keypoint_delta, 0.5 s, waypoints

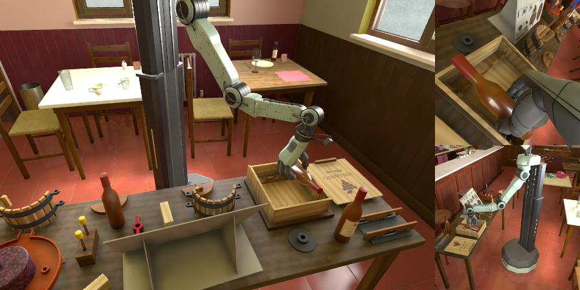R 353 715 844, 37 91 17, -85 40 -33, 46, tips 20 18 149, 27 83 150, 5 84 150, -16 84 145. Base. Camera 810, 1 57 82, 100 -2 0

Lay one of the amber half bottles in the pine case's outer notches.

R508544485477498533499486551t501541489i500478493m501488496r500494498 B500500500
